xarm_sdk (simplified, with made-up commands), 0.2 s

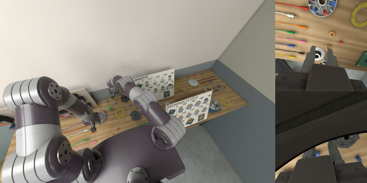R 588 -9 926, 15 -3 -99, -19 -98 0, 34. L 310 179 1046, -1 0 -100, 0 -100 0, 29. Base. Camera 11 -24 1754, 54 -20 -82, -34 -94 0
right.set_servo_cartesian([587.8, -8.6, 925.9, -179.8, -8.8, -10.9])
right.set_gripper_position(308)
left.set_servo_cartesian([310.3, 179.1, 1045.6, -179.9, 0.5, -0.2])
left.set_gripper_position(267)
base.move(0.0, 0.0, 0.0)

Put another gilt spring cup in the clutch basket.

right.set_servo_cartesian([584.3, -1.7, 907.0, -179.8, -9.0, -10.9])
left.set_servo_cartesian([310.8, 179.3, 1045.4, -179.9, 0.5, -0.2])
base.move(0.1, 0.2, 0.0)
